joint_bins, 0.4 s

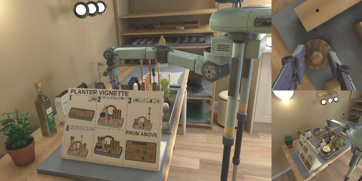R joints 19 96 -95 46 -89 96 -53, 908 15 66, -2 -14 -99, -98 18 0, 42. Torso joints 616. Base. Camera -116 1152 625, 56 -74 -37, -81 -58 -7

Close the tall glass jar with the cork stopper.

128 128 128 128 128 128 128 19 128 128 128 128
